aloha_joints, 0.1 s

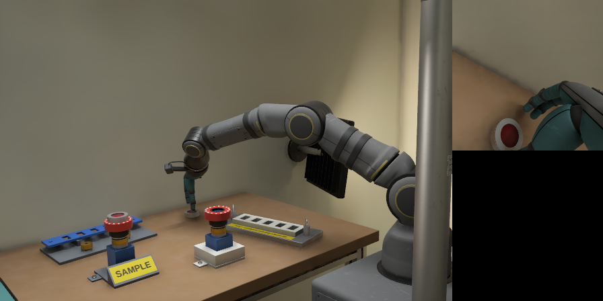R joints -22 52 -4 56 -31 50 62, 660 146 39, 0 0 -100, 89 -45 0, 57, tips 13 5 105, 18 74 106, 3 75 105. Torso joints 472. Base. Camera -455 858 428, 78 -59 -18, -61 -79 -4
[-0.380, 0.901, -0.065, 0.979, -0.536, 0.868, 1.083, 0.71, 0.013, 0.005, 0.105, 0.018, 0.074, 0.106, 0.003, 0.075, 0.105, 0.472, 0.000, 0.000, 0.000]

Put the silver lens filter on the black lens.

[-0.383, 0.911, -0.069, 0.983, -0.539, 0.856, 1.094, 0.70, 0.013, 0.005, 0.105, 0.018, 0.074, 0.106, 0.003, 0.075, 0.105, 0.472, 0.000, 0.000, 0.000]
